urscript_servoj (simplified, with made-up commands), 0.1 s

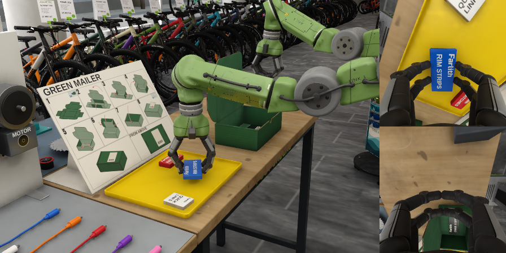R joints 14 5 66 44 127 141 -68, 570 -314 991, 10 0 -99, -99 1 -10, 0, tips 18 -8 130, 18 5 130, -18 7 130, -18 -6 130. L joints 10 -2 60 43 136 126 -23, 541 279 879, 1 0 -100, 85 52 1, 44, tips 19 30 146, 18 -30 146, -18 -30 146, -18 30 146. Torso joints 747. Base. Camera 18 1109 1341, 50 -80 -34, -85 -52 -4
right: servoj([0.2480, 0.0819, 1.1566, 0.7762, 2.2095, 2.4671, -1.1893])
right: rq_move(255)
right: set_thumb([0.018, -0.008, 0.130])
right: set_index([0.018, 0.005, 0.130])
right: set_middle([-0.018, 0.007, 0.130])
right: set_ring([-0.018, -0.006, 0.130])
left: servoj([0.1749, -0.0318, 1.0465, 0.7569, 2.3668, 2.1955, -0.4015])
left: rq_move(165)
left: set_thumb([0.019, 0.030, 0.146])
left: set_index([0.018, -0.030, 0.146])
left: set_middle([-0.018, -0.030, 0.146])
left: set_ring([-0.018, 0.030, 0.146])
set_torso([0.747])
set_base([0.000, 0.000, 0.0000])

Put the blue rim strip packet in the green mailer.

right: servoj([0.2486, 0.0809, 1.1573, 0.7768, 2.2097, 2.4673, -1.1899])
right: set_thumb([0.018, -0.007, 0.129])
right: set_index([0.018, 0.002, 0.128])
right: set_middle([-0.018, 0.005, 0.129])
right: set_ring([-0.018, -0.003, 0.129])
left: servoj([0.1424, -0.0780, 1.1880, 0.7438, 2.2725, 2.3392, -0.5081])
left: rq_move(196)
left: set_thumb([0.019, 0.020, 0.143])
left: set_index([0.018, -0.015, 0.143])
left: set_middle([-0.018, -0.015, 0.142])
left: set_ring([-0.018, 0.015, 0.142])
set_base([0.000, 0.000, 0.0003])
